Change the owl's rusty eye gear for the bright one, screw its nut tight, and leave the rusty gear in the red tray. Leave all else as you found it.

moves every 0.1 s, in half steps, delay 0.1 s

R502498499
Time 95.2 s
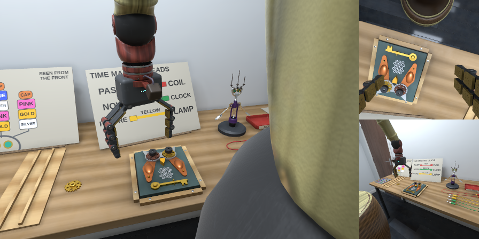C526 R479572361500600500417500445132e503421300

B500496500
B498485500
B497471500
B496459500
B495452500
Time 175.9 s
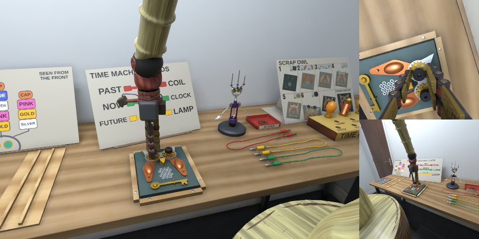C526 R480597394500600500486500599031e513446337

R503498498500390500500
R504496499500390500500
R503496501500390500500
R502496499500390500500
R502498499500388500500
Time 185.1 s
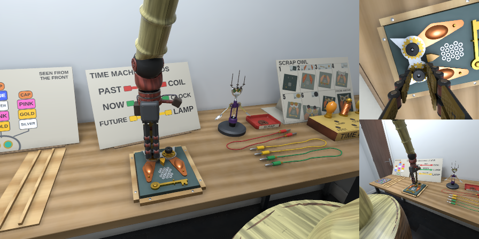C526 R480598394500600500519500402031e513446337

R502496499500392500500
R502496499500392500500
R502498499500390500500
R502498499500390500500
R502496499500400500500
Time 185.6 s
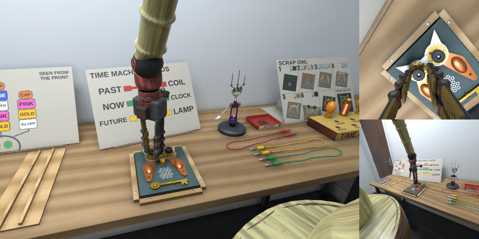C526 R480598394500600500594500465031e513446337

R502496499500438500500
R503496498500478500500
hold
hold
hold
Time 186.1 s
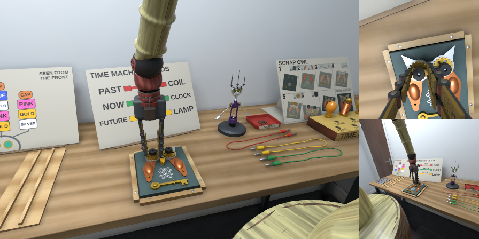C526 R480598394500600500599500513031e513446337

hold
R500496500
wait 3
R502498499501500502485
hold
R502496499500502500500
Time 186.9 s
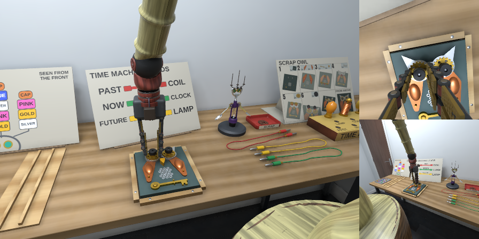C526 R480598394500600500599500513031e513446337

R503496501500506500500
R503496501500518500500
R503498498500536500500
R503498498500568500500
R503498498500594500500
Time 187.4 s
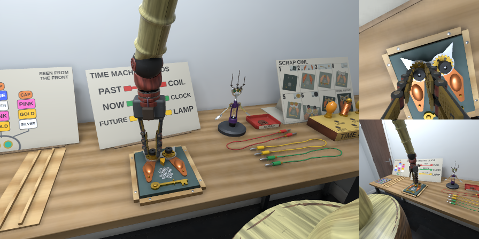C526 R480598394500600500600500498024e513446337

R503496498500606500490
R503496498500608500500
R503496498500610500500
R503496498501610502500
R503496498501608502500
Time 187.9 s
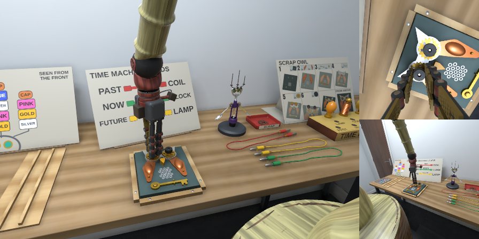C526 R480598394500600500555500417023e513446337

R503496498501608502500
R503496498500610500500
R503496498500610500500
R503496498500608500500
R502496496500608500500
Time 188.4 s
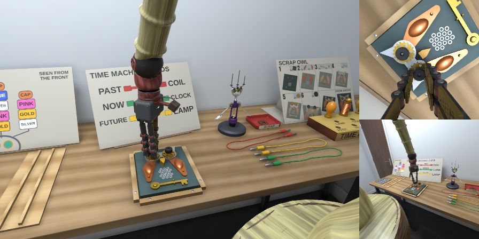C526 R480598395500600500457500410023e514446337

R502496496500610500500
R502496496500610500500
R502496496501608502500
R501496497500608500500
R501496497500610500500
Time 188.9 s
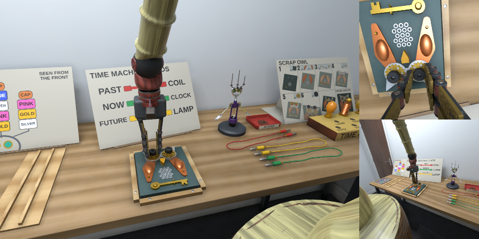C526 R480598394500600500400500490023e514446337

R501496497500610500500
R502496499500608500500
R502496499500608500500
R502496499500610500500
R502496499500610500500
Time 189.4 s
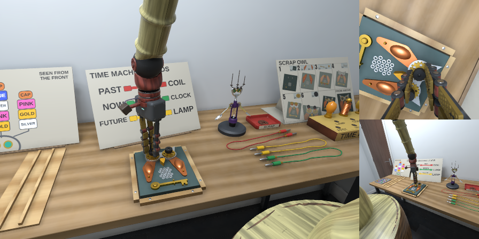C526 R480598394500600500440500580023e514446337

R502496499500608500500
R502496499502608499500
R502496499502610499500
R502496499500602500500
R502496499501562502500
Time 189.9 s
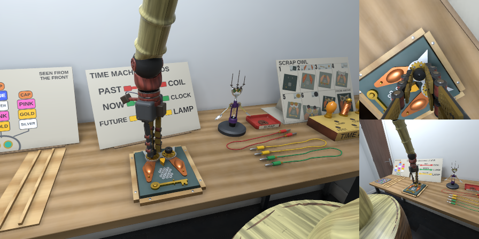C526 R480598394500600500538500592023e513447337

R502496499503522501500
hold
R502496499500500500500
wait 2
R502496499500500500510
R502496499500498500508
hold
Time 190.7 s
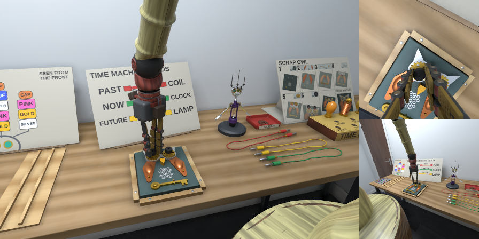C526 R480598394500600500563500578023e514446337

R502496499500494500500
R502496499500482500500
R502498499500464500500
R503498498500432500500
R503498498500406500500
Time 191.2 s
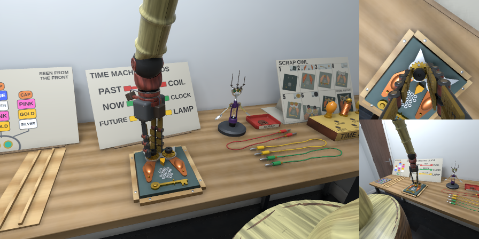C526 R480598394500600500550500587031e513446337

R503496501500394500500
R503496501500392500500
R502498499500392500500
R502498499500390500500
R502498499500390500500
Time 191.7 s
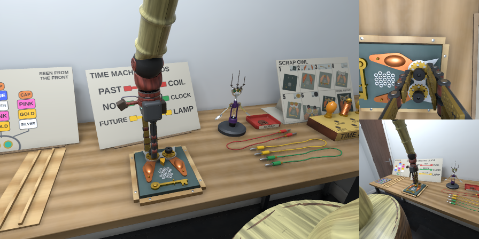C526 R480598394500600500457500591031e513447337

R502496499500392500500
R503496498500392500500
R503496498500392500500
R502496499500392500500
R502498499500390500500
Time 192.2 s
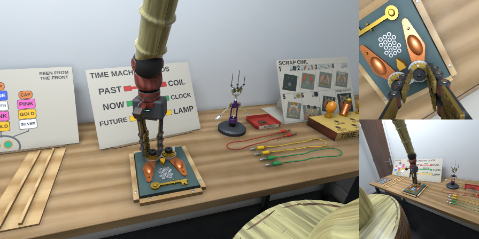C526 R480598394500600500401500510031e514446337

R503498501500390500500
R503498501499392498500
R502496499500392500500
R501496497500390500500
R502496499500392500500
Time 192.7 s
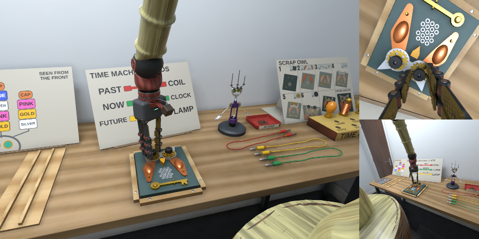C526 R480598394500600500449500414031e513446337

R502496499500392500500
R503496501500392500500
R502496499500390500500
R502498499500390500500
R502498499500392500500
